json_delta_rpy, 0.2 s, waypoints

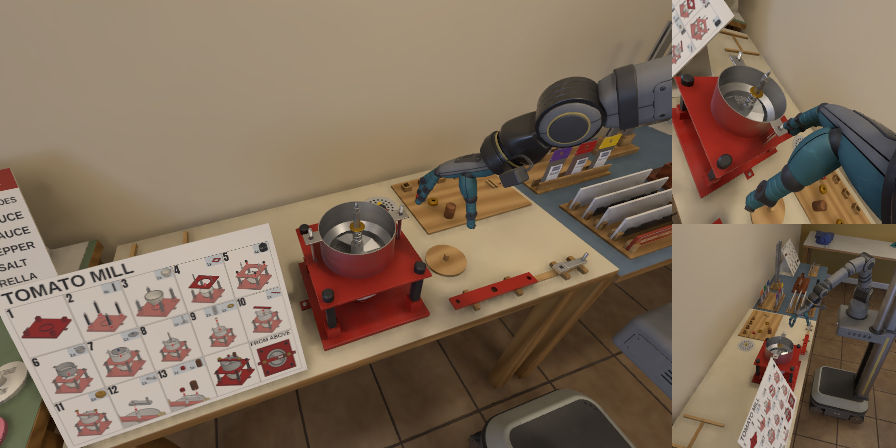R 401 391 1049, -8 13 -99, 90 44 -1, 81, tips 13 -10 103, 17 87 105, 3 89 105. Base. Camera 59 672 1409, 71 -18 -68, -31 -95 -6

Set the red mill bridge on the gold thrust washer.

{"arm": {"position": {"x": -0.8, "y": 0.4, "z": 0.0}, "rotation": {"roll": -0.1, "pitch": 0.0, "yaw": 0.0}, "thumb": {"thumb_x": 0.4, "thumb_y": -0.2, "thumb_z": 0.5}, "index": {"index_x": 0.1, "index_y": 2.0, "index_z": -0.2}, "middle": {"middle_x": -0.1, "middle_y": 0.2, "middle_z": 0.0}}, "base": {"forward": -30.1, "left": -26.8, "turn_left": -0.2}}
